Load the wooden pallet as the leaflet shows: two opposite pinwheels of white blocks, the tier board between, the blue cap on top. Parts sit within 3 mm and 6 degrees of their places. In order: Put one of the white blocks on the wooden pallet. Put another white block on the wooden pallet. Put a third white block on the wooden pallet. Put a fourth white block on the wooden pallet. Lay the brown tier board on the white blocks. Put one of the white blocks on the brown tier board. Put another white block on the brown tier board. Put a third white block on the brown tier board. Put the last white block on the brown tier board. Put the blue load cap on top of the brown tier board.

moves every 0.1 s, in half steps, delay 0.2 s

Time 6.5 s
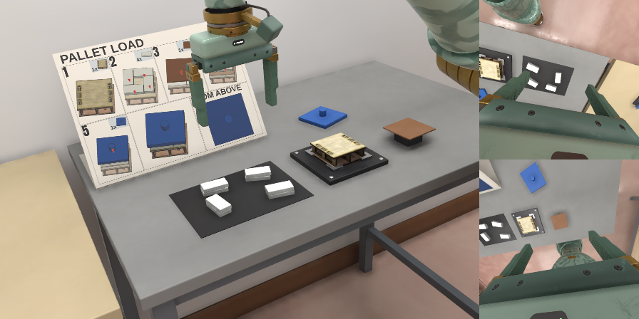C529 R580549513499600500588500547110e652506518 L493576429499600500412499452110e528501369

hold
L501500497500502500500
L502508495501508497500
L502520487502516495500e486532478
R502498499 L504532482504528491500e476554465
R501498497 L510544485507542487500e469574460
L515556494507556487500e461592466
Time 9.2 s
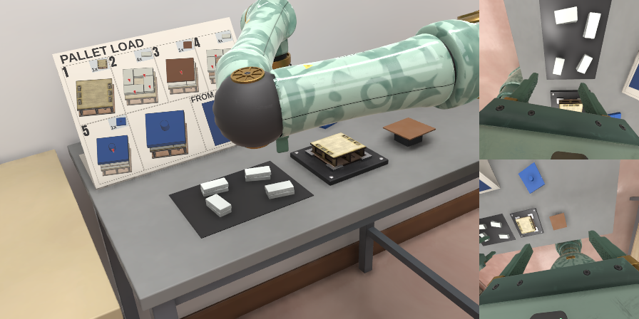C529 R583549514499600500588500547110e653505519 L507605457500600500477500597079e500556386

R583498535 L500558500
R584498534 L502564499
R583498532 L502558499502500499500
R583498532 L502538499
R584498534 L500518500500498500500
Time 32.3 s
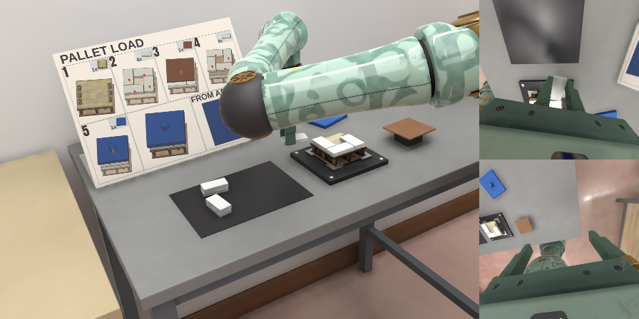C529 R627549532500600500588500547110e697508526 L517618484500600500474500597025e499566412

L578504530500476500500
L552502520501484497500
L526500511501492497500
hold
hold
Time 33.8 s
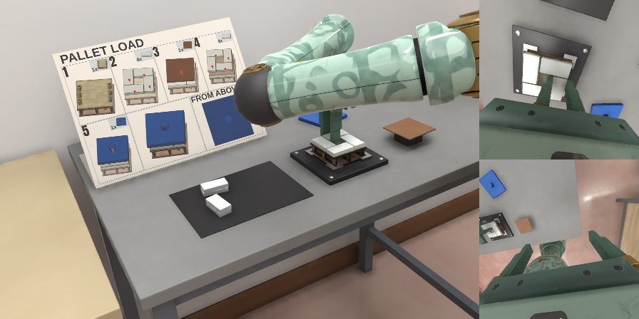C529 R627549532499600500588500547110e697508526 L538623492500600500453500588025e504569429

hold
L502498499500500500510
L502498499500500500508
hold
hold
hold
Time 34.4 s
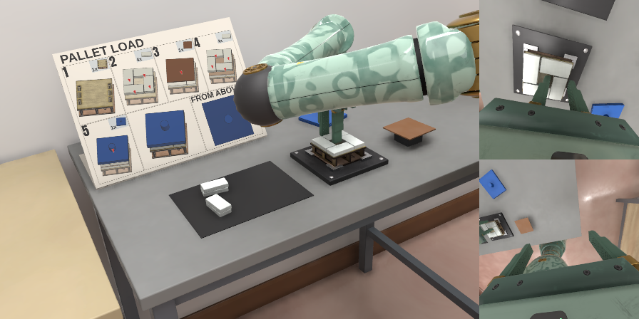C529 R627549532499600500588500547110e697508526 L538623492500600500453500588033e504569429

L499490498
L502480499500500500503
L507470501
L515466503500500500519
L541476508
L567490514500498500526e519500547
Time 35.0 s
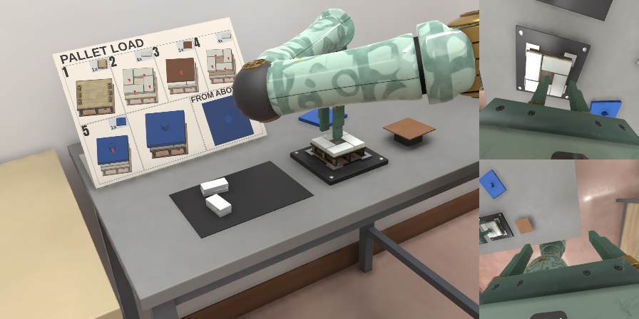C529 R627549532499600500588500547110e697508526 L539619492500600500453500588036e503567430

L588498520e530504563
L603500521500498500517e542500577
L610502522500498500500e548500579
L607506521500498500500e555502577
L596508521e554504566
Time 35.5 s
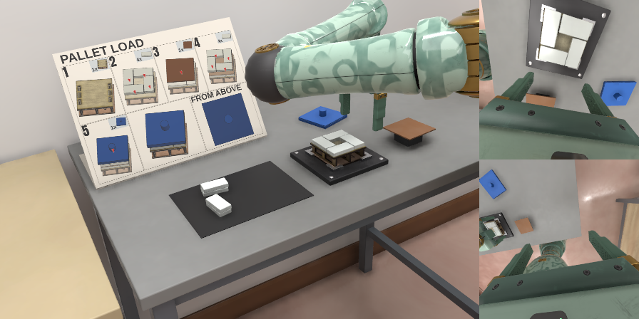C529 R627549532500600501588500547110e697508526 L558616497500600500452500588098e510565444

L582512517502498499500e549508553
L553510510e534508534
L526504506e517506514
L510502501
hold
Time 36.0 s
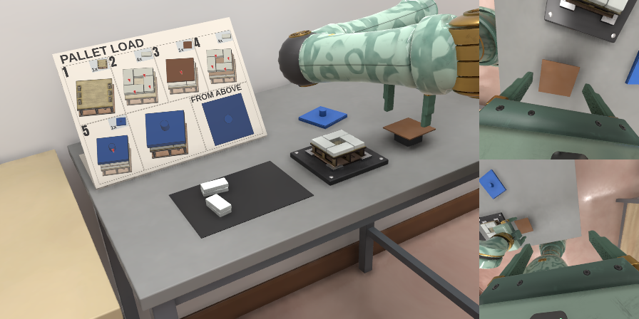C529 R627549532499600500588500547110e697509526 L582619502499600500450500587098e523566461

hold
hold
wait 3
L502508499500498500500
L503520501
L502528504500498500500
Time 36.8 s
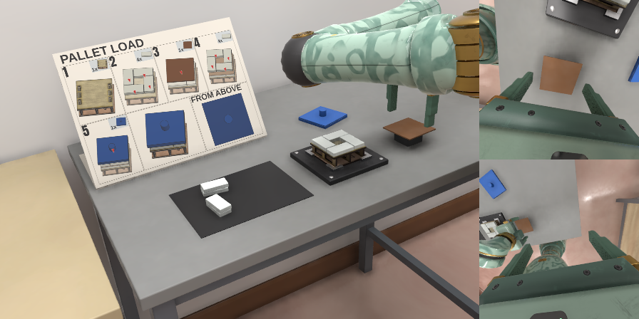C529 R627549532499600500588500547110e697508526 L583619502500600500451500587098e524567461

L501528502
L500520500
L502510499
hold
hold
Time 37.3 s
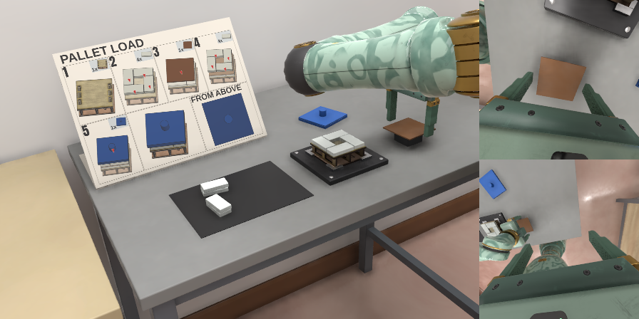C529 R627549532499600500588500547110e697508526 L583626503500600500449500586098e525572461

L499498498500500500477
hold
hold
hold
hold
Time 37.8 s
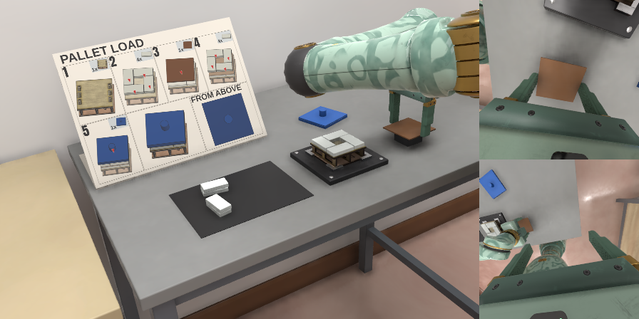C529 R627549532499600500588500547110e697508526 L583626503500600500449500586079e525572461

L500500500500500500494
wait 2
L502486499
L499472498
L485458492
L467450486500502500500
L436464474e453480455
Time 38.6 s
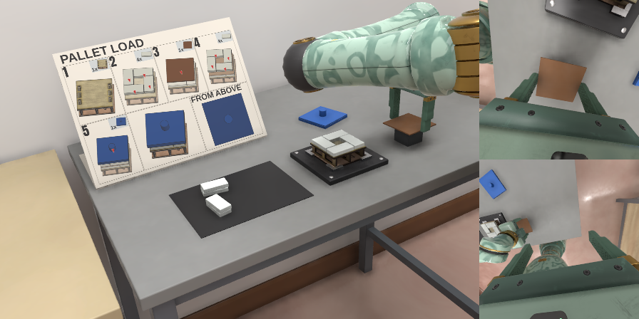C529 R627549532499600500588500547110e697508526 L583622503500600500449500586079e525570461

L405484463498504501500e437498427
L389496456
L384502454498504501500
L389504456500504500500
L404504461500504500500
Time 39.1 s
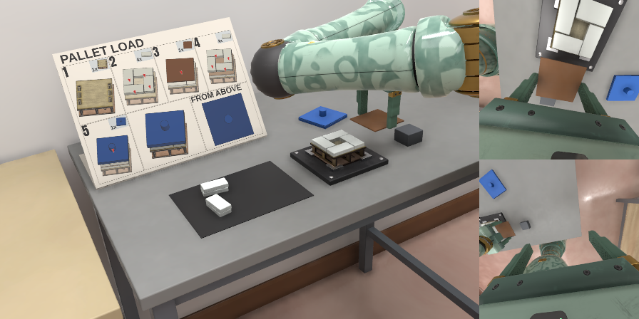C529 R627549532499600500588500547110e698508526 L560616494500600500452500587079e511565446

L435504472
L465504485
hold
L497500499
hold
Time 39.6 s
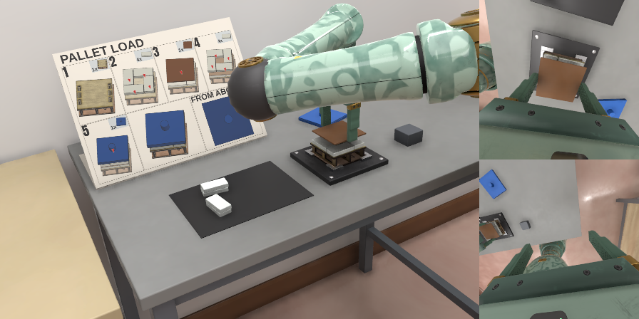C529 R627549532499600500588500547110e698508526 L541617486500600500454500589079e502565426

hold
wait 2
L500504500
L500512500
L500516500
L502516499
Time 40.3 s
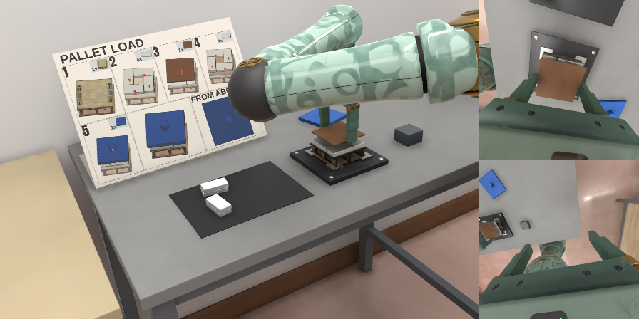C529 R627549532499600501588500547110e697508526 L541618486500600500454500589079e502566426

L502512499
L500506500
hold
hold
L502500499500500500510
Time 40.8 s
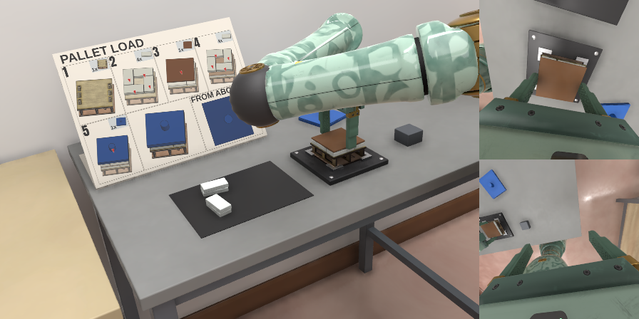C529 R627549532499600500588500547110e697508526 L541621486500600500454500589079e502568426

L502500499500500500508
hold
hold
L499498498
L499488498
L499476498
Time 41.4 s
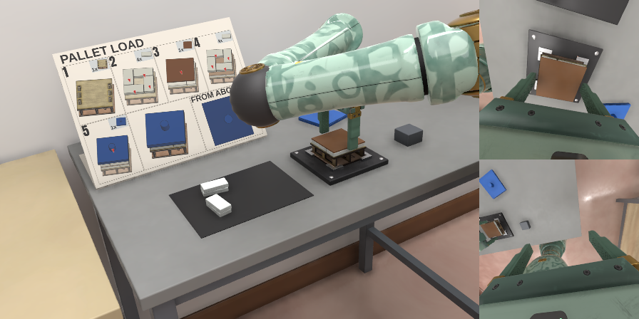C529 R627549532499600500588500547110e697508526 L541622486500600500454500589087e502568426

L491468496
L477468492498502501487
L445478482500504500500
L415492473500506500476
L397500465500506500500
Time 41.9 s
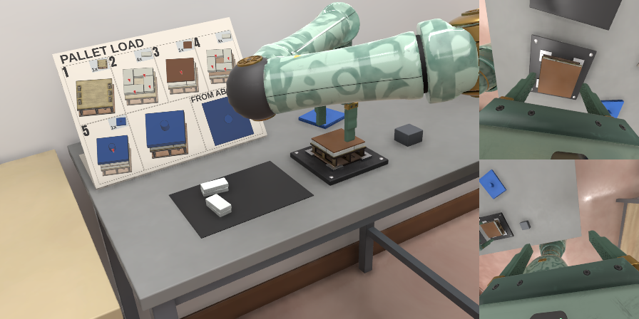C529 R627549532499600500588500547110e697508526 L539615485500600500454500589085e501564424

L388500461500506500487
L383502461500506500500
L383504461500506500496
L383514461499506503500
L384524463501506502500
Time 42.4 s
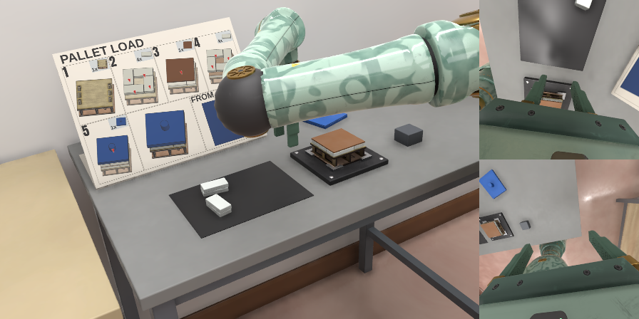C529 R627549532499600500588500547110e698508526 L510615476501600500459500591048e498562405

L392530465501506502500
L406528469501504502500
L438520479
L469512489499502503500
L487504498
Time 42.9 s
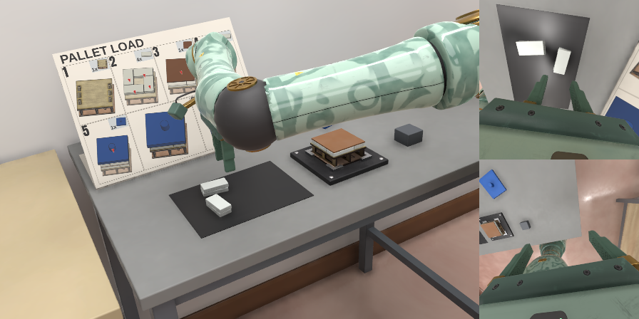C529 R627549532499600501588500547110e698508526 L479621466501600500465500594044e499563397

hold
hold
hold
hold
L501510497
L502522495502498499500
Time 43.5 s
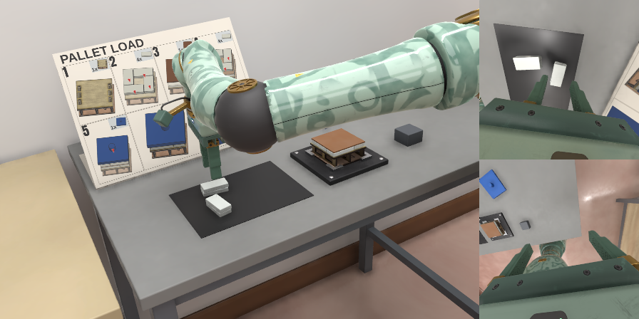C529 R627549532499600501588500547110e697508526 L475623465499600499465500594044e499563397

L502530495
L500532496
L499522498
L500510500500500500476
hold
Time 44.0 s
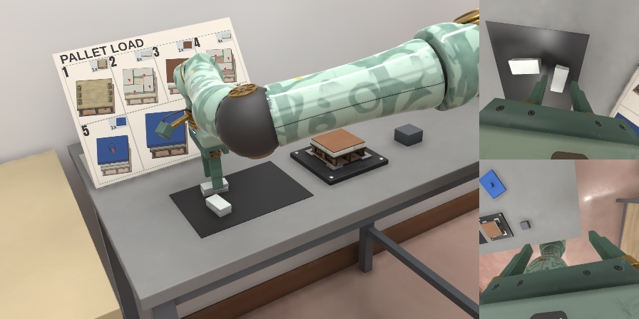C529 R627549532499600501588500547110e697508526 L475629464500600500465500594044e499565396

hold
hold
L502498499500500500492
L502486499
L503470501500502500500
L517446507500510500500
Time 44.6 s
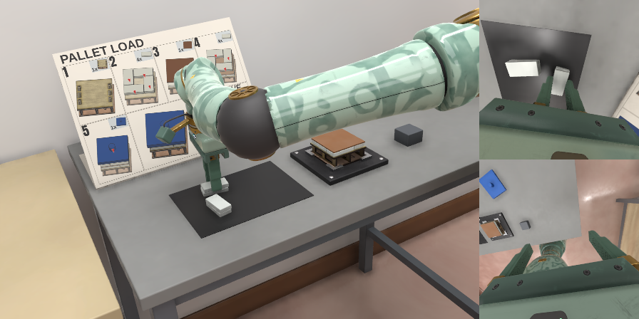C529 R627549532499600501588500547110e697508526 L475630464500600500465500594025e499566396

L537432514500522500500
L569442526498540501500
L598460538498558501500
L612480544500568500500
L619494547499570498500
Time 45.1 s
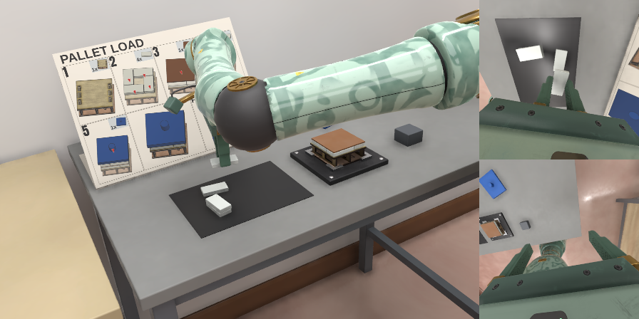C529 R627549532499600501588500547110e697508526 L484617467499600500482500598025e499562397

L622500548499572498500
L622500548500572500500
L622500548500570500500
L619502547500570500500
L611504544499566498500
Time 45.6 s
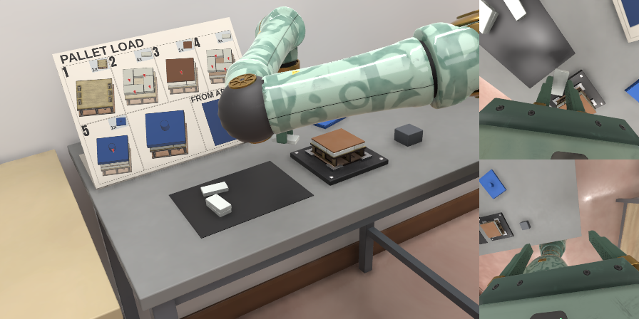C529 R627549532500600500588500547110e697508526 L516615481499600500547500588025e499566411

L598502538501558497500
L566500525502540499500
L534500513502520499500
L514500504500508500500
L503500501500502500500
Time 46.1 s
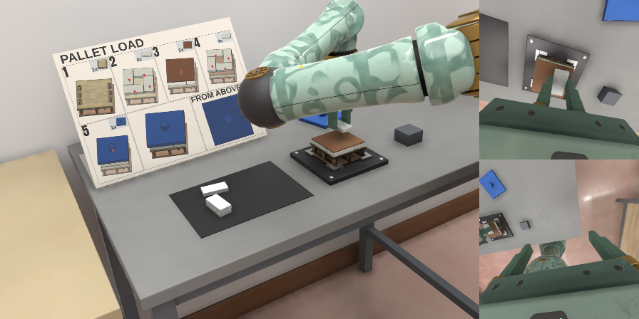C529 R627549532499600500588500547110e697508526 L544615492499600500587501549025e505571432

hold
hold
hold
L500506500
L500512500
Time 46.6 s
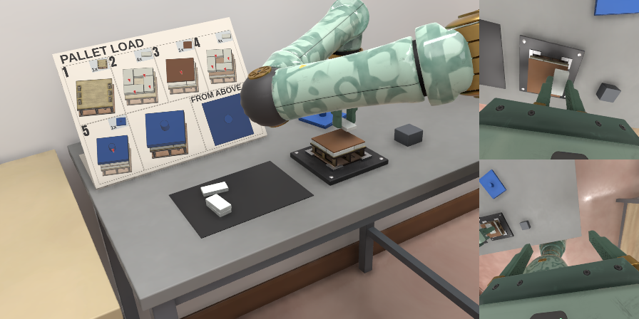C529 R627549532499600500588500547110e697508526 L545616492500600500589500546025e506572433

L500516500
L500518500
L500512500
L502506499
hold
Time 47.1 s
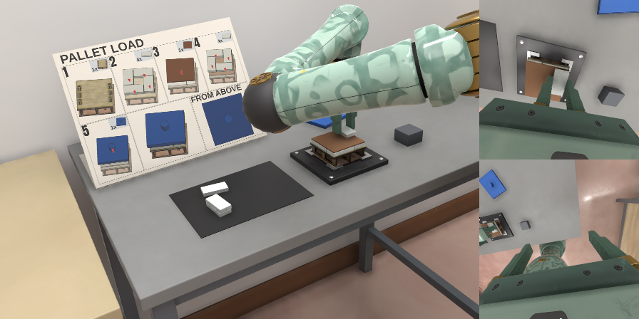C529 R627549532499600500588500547110e697508526 L545620493500600500589500546025e506574433

hold
hold
L499500498500498500510
L499500498500498500508
L500498500500500500500
hold
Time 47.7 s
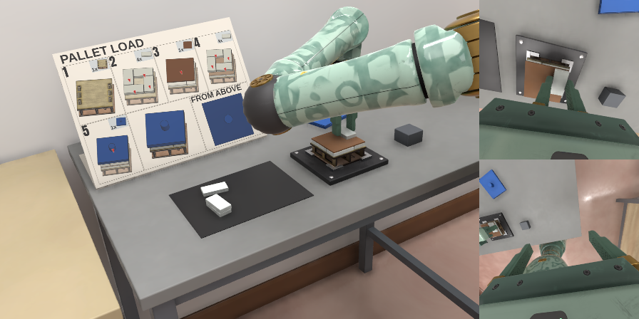C529 R627549532499600500588500547110e697508526 L545620493500600500588500547035e507575433

L502494499
L501486497
L496474497500498500500
L490466494500494500500
L470470487500482500509
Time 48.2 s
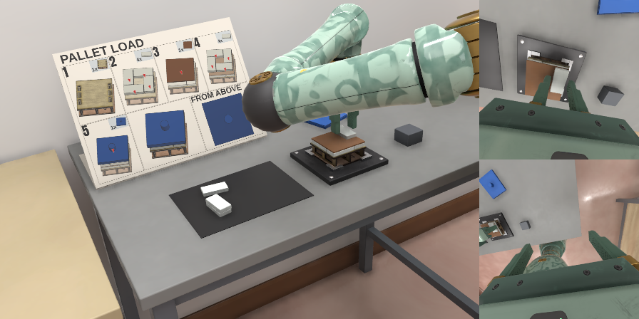C529 R627549532499600500588500547110e697508526 L545618492500600500588500547033e506574433

L444484476500466500500
L420496466500452500500
L403500460500442500500
L394500455500438500500
L392500456500436500500
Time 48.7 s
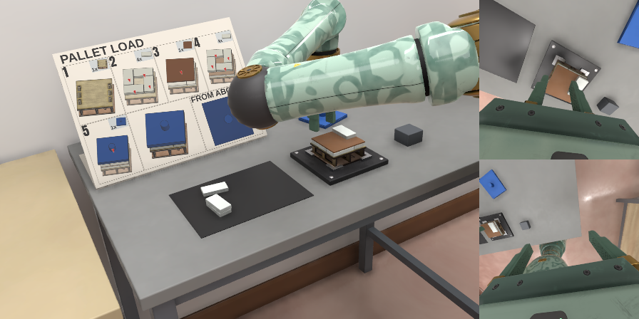C529 R627549532499600500588500547110e697508526 L530613486500600500570500571042e502568424

L394504455500436500500
L394510455500436500500
L392520456500436500500
L394534455500436500500
L400540459498440501500
